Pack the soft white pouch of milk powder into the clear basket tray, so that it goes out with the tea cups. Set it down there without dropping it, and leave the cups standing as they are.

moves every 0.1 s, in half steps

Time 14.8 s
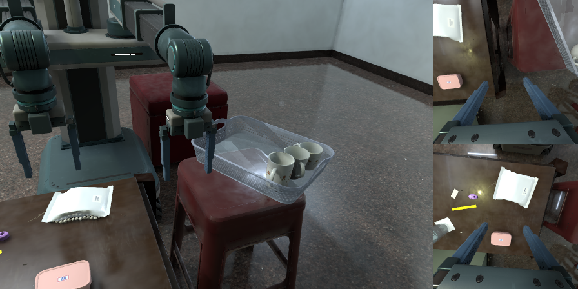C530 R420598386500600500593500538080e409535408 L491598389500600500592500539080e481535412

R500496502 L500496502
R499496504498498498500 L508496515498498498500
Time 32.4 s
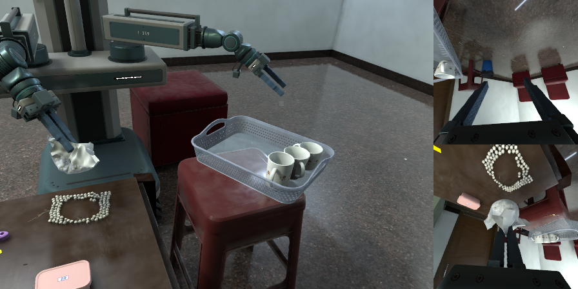C530 R421599411564568464548500588004e371556455 L566594520577560479526500597080e493556539

hold
hold
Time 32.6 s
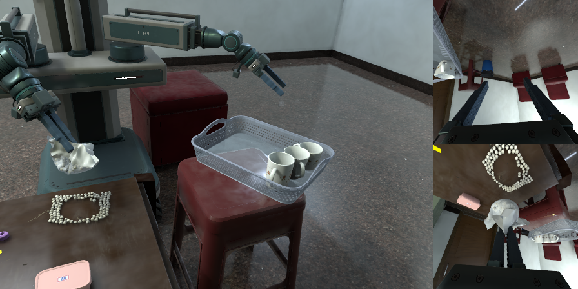C530 R421599411564568464548500588004e371556456 L566594520577560479526500597080e493556539

hold
hold
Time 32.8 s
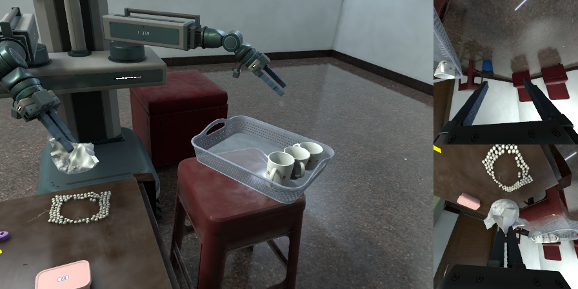C530 R421599411564568464548500588004e371556456 L566594520577560479526500597080e493556539

hold
hold
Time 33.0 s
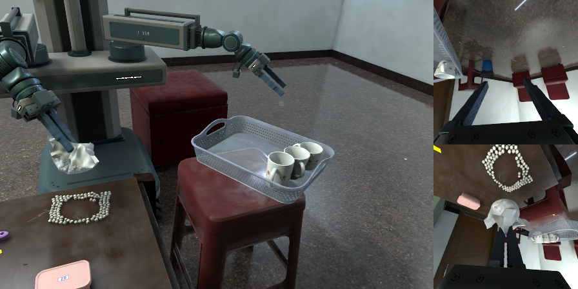C530 R421599411564568464548500588004e371556456 L566594520577560479526500597080e493556539

hold
hold
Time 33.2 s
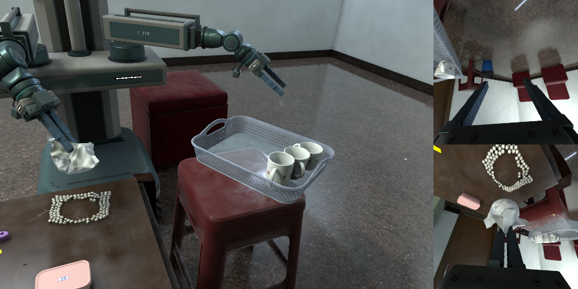C530 R421599411564568464548500588004e371556456 L566594520577560479526500597080e493556539

hold
hold
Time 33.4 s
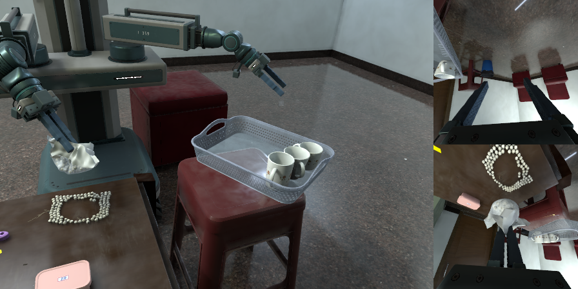C530 R421599411564568464548500588004e371556456 L566594520577560479526500597080e493556539

hold
hold
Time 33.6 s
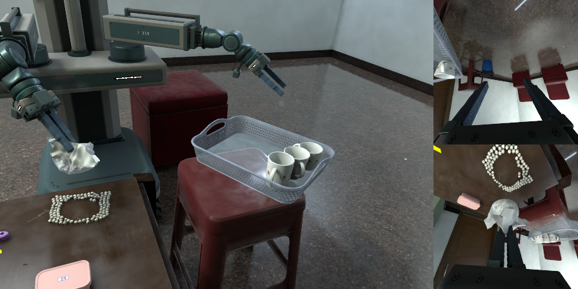C530 R421599411564568464548500588004e371556456 L566594520577560479526500597080e493556539

hold
hold
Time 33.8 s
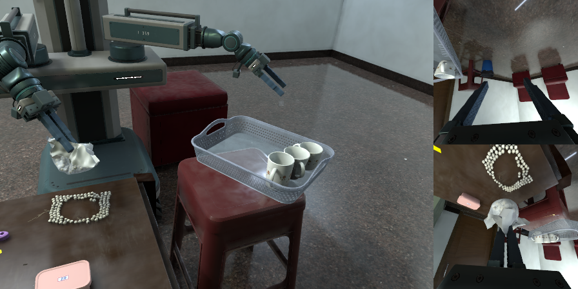C530 R421599411564568464548500588004e371556456 L566594520577560479526500597080e493556539

hold
hold
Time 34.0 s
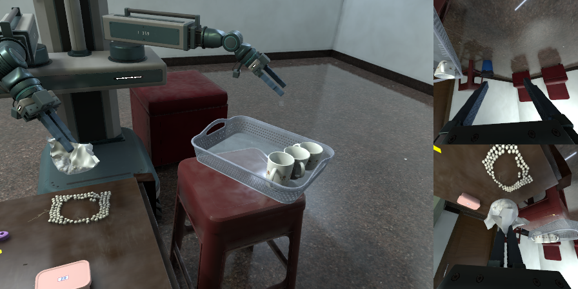C530 R421599411564568464548500588004e371556456 L566594520577560479526500597080e493556539

hold
hold
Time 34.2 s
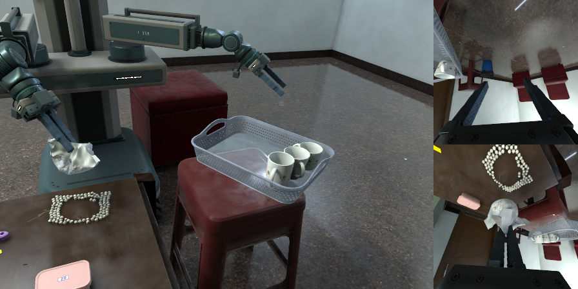C530 R421599411564568464548500588004e371556456 L566594520577560479526500597080e493556539

hold
hold
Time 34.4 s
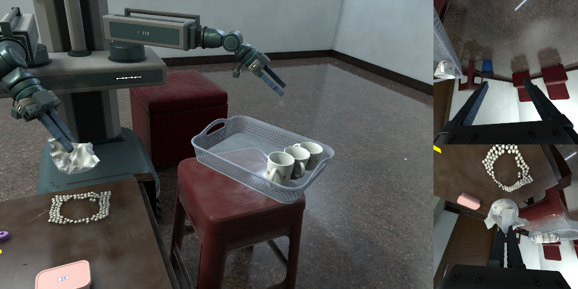C530 R421599411564568464548500588004e371556456 L566594520577560479526500597080e493556539

R522496511
R550496523500498500500
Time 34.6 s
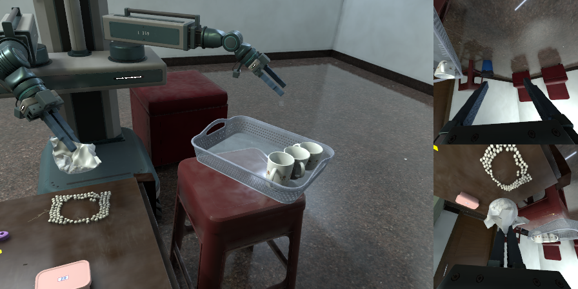C530 R424599412565568464548500588004e372556456 L566594520577560479526500597080e493556539

R580494535500496498500
R597492540500496498500
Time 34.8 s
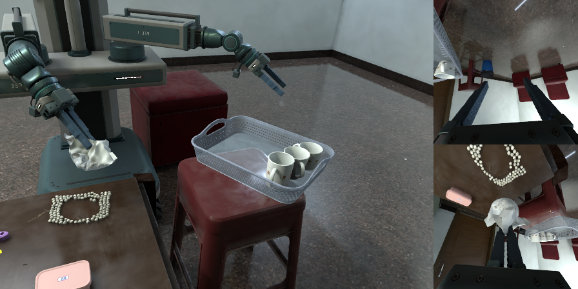C530 R433598416566567465547500588004e378556458 L566594520577560479526500597080e493556539

R606490543497496496500
R608488545497496494500
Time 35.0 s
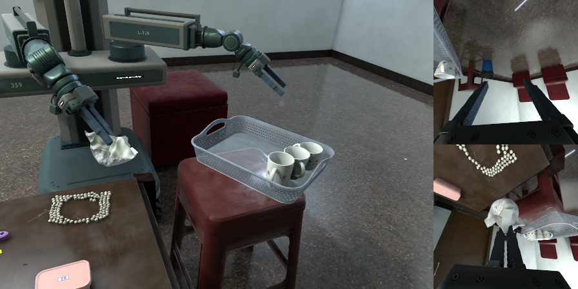C530 R444597420567566466545501589004e386556461 L566594520577560479526500597080e493556539

R606488545497496494500
R606488543497496492500
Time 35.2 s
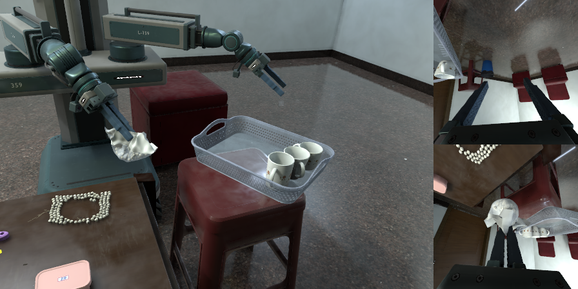C530 R455597425568565466544501590004e394556464 L566594520577560479526500597080e493556539

R608486545497494492500
R608484545497494492500
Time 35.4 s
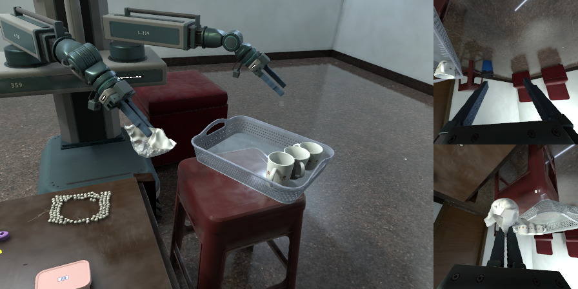C530 R463596428570563466543501590004e403556467 L566594520577560479526500597080e493556539

R608484545497494492500
R606486545497496492500
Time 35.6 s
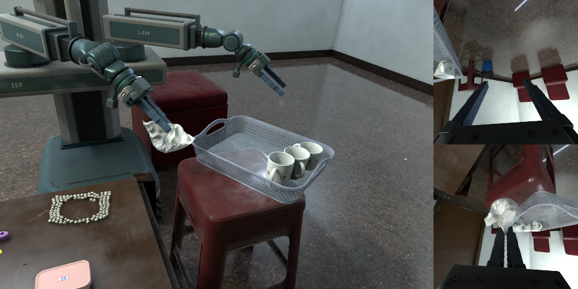C530 R478594434572561467541501591004e411556470 L566594520577560479526500597080e493556539

R606486545499496494500
R606488545499494494500
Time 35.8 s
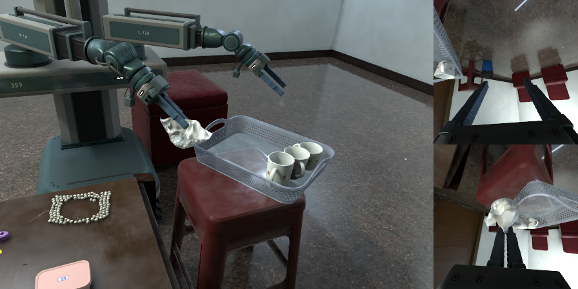C530 R489593439574559468540500592004e420556473 L566594520577560479526500597080e493556539

R607490543499494494500
R606494545500496498500
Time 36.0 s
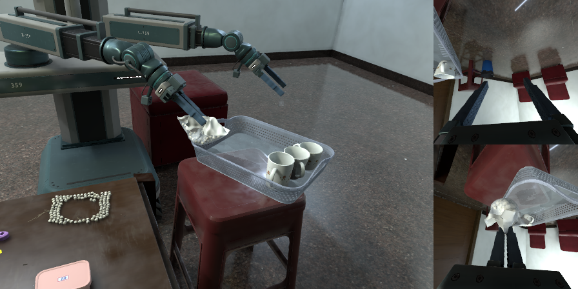C530 R500593444575558469538500592004e429556475 L566594520577560479526500597080e493556539

R602506543501496504500
R595520542504496512500
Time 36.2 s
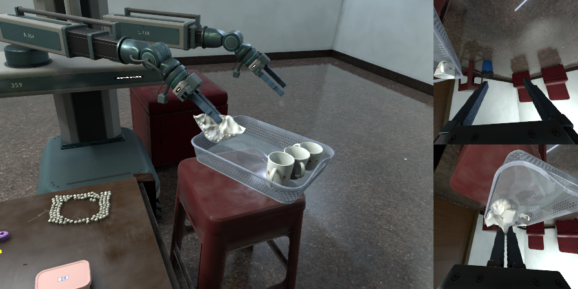C530 R508593447575559470538500593004e440556478 L566594520577560479526500597080e493556539

R585540538509496523500
R572552536513496530500
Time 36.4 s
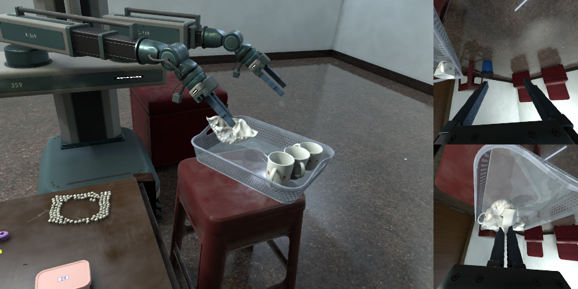C530 R519599453568568473536501593004e451556479 L566594520577560479526500597080e493556539

R561552531513496532500
R555544530513496530500
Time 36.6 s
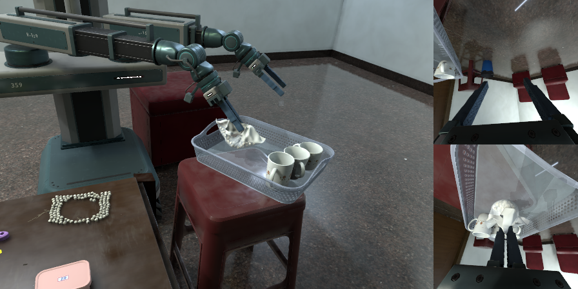C530 R526604456560577477535501594004e463556480 L566594520577560479526500597080e493556539

R542532522509498523500
R531518518506498515500
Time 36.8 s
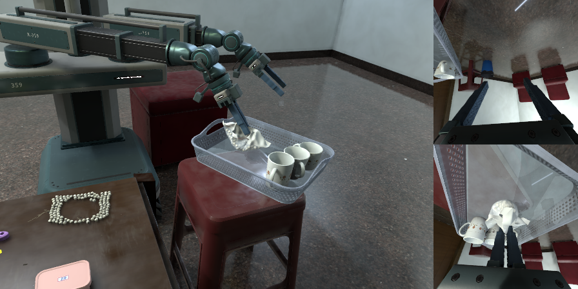C530 R530607458554582480534501594004e472556480 L566594520577560479526500597080e493556539

R516508510
hold
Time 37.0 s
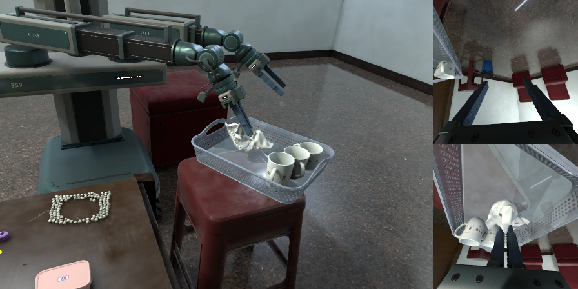C530 R531608459552583481534501594004e476556480 L566594520577560479526500597080e493556539

hold
hold
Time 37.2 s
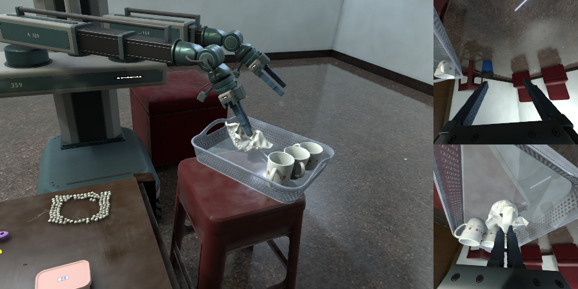C530 R531608459552583481534501594004e476556480 L566594520577560479526500597080e493556539

hold
R500498500
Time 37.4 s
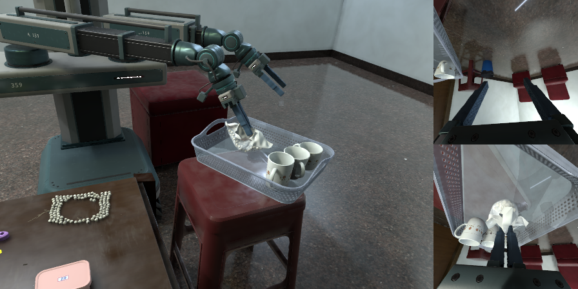C530 R531608459552583481534500594004e476556480 L566594520577560479526500597080e493556539

hold
hold
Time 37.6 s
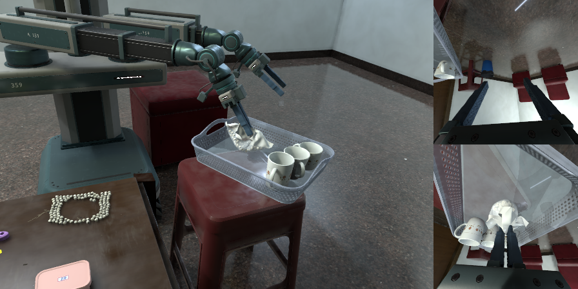C530 R532608459552583481534500594004e476556480 L566594520577560479526500597080e493556539

hold
hold
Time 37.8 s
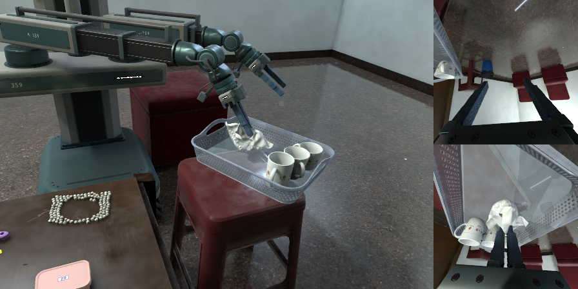C530 R532608459552583481534500594004e476556480 L566594520577560479526500597080e493556539

hold
hold
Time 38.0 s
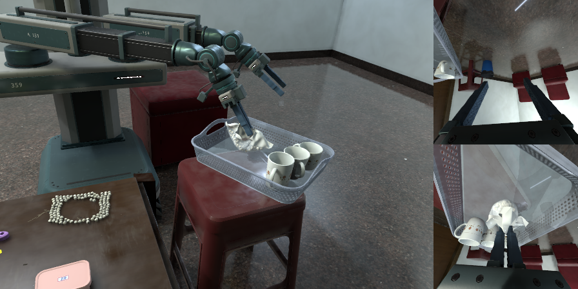C530 R532608459552583481534500594004e476556480 L566594520577560479526500597080e493556539

hold
hold
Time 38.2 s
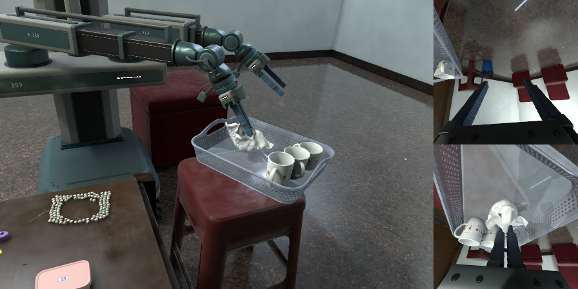C530 R532608459552583481534500594004e476556480 L566594520577560479526500597080e493556539

hold
hold
